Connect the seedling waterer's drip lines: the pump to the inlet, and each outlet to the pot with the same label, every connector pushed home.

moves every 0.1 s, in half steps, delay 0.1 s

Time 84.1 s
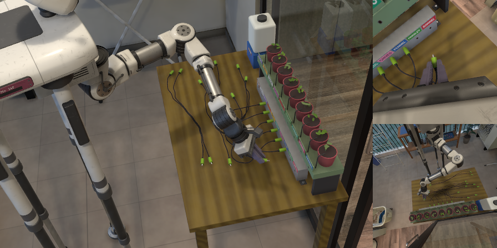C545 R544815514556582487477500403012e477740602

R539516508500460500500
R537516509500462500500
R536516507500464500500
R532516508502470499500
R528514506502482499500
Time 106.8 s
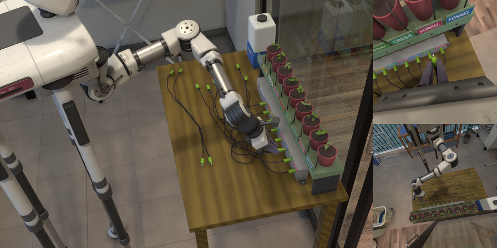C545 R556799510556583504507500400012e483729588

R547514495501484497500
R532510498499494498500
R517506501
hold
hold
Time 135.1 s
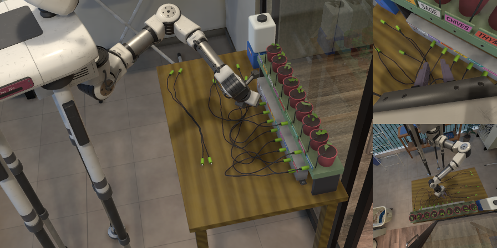C545 R539802577531582548584500446028e465726613

R475514560500462500500
R473514561501460502500e491510511
R475516560501460502500e489508512
R475518560500462500500e489512512
R474524558500462500500e487522516
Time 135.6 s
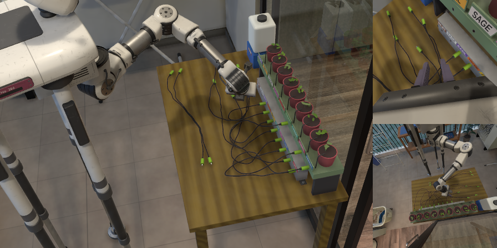C545 R532806593512582556598500479028e462729617

R475528557500462500500e492520510
R478534553500462500500
R478536550501462502500
R479538545501464502500
R484538537500468500500
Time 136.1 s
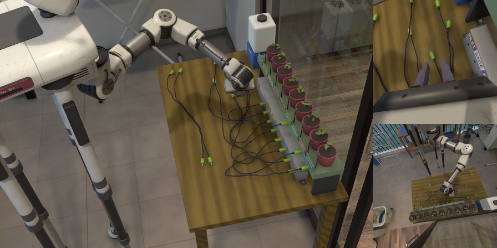C545 R525814607492582557599500514028e459735620

R488530525500476500500
R493520514500486500500
R497510507500494500500
hold
hold
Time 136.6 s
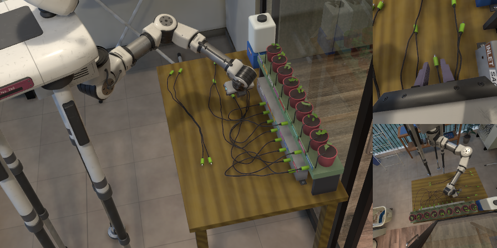C545 R523820612483582554596500530028e459741621

hold
R501506502502500499500
R499512506
R498522508500498500500
R498526508e502508499
R499526506
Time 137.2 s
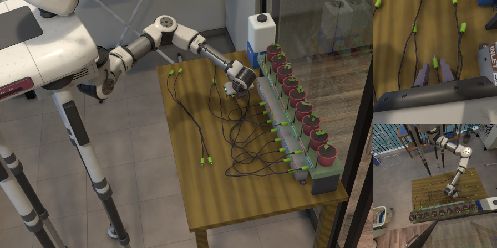C545 R523823614483582555595500530028e459743621

R499518503
R499514503
R500510500
R500506500
hold
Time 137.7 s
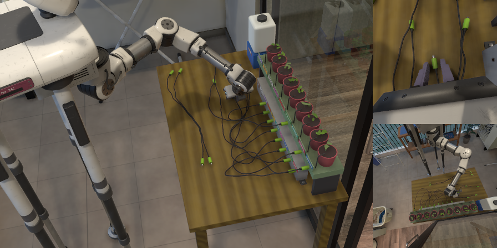C545 R523827614483582555595500530028e459745621

R502504499500500500472
hold
hold
hold
hold
hold
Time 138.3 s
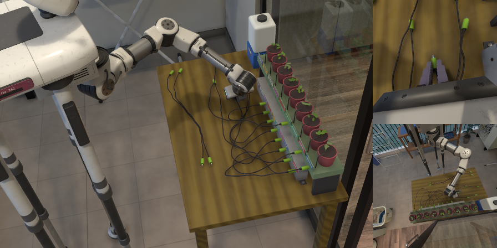C545 R523827614483582555595500530012e460745621

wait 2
R497490499500504500500
R498476497500508500500
R498458497499518498500
R498450494498528501500e477452515
R499442496500534500500
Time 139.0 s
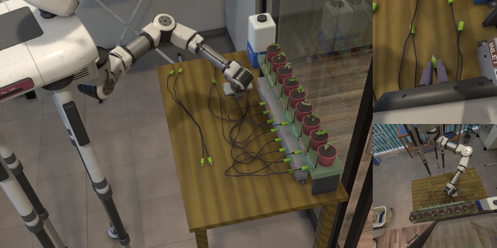C545 R522821614489582556598499521012e458742622

R498440494500538500500
R498438494500538500500
R497438492500538500500e465448516
R500440488500538500500e466446513
R497442485500538500500
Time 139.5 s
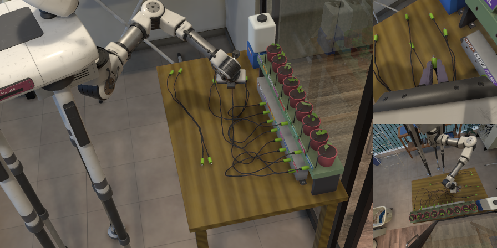C545 R522805612509582557599499486012e449728627

R496446479500538500500
R496448472500538500500
R496466457500540500500e473472506
R496484447500540500500e486480500
R504500445500538500500e497494499
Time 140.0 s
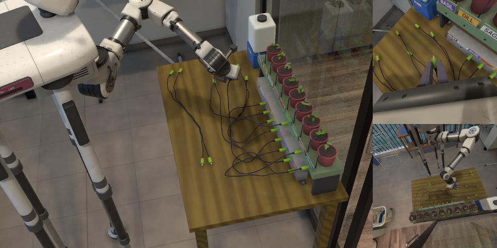C545 R521793603528582550588499452012e440718629

R517508446500538500500e508502497
R531512449498538501500e514508496
R540514455498538501500e516510495
R545514463500538500500e516510495
R550512467500540500500
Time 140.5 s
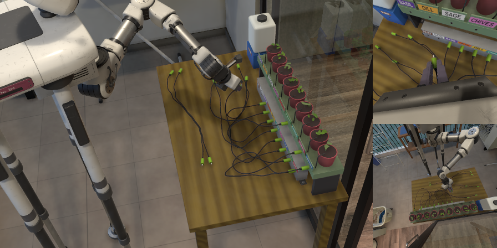C545 R528796590543582538566500425012e442718628

R552512470500540500500
R555512474499538498500
R554514476499538498500
R553514479500538500500e514512496
R551514483500536500500e514512496
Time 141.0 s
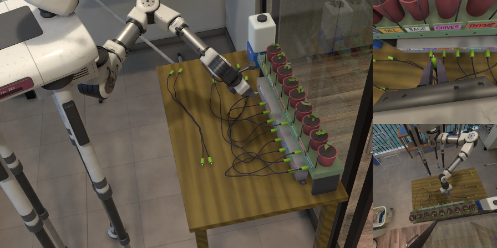C545 R542799583554582520535500406012e446722628

R546514486500530500500e514514496
R538512489500518500500e517514493
R529508493500508500500e518508491
R516506495e513502491
Re503502498
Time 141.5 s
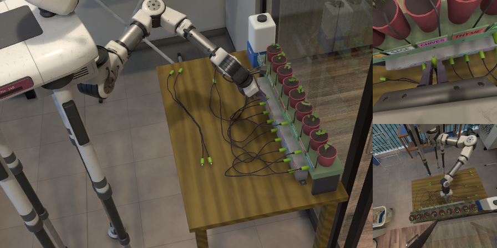C545 R552802580557582510517500401012e451725625

R500500500
hold
hold
hold
hold
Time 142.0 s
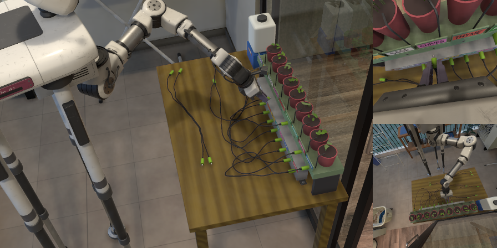C545 R553802580557582510517500401012e451726625

hold
hold
hold
R509496496
R520494494
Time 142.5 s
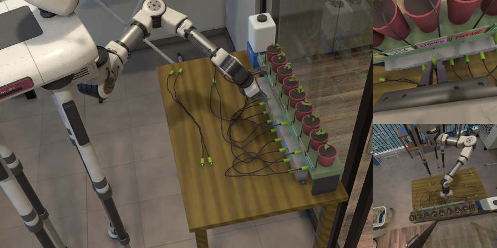C545 R553802580557582510517500401012e451726625

R521496496
R516500499
R511500502
R511500502
R514500503
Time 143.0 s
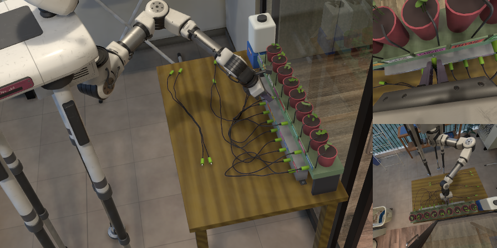C545 R557801579557582510517500401012e454726623

R514498503
R517498503501500497500
R520498506501500494500
hold
hold
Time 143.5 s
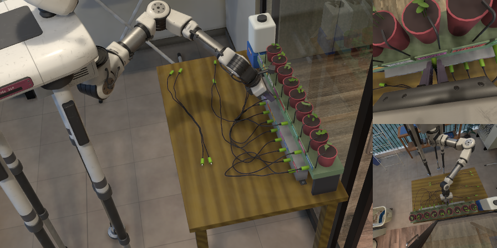C545 R559801580556582510517500401012e455727623

R507498503
R503498501501500497500e497496502
R498500501e499490498
R496500501500500500500e499492498
Re497500502
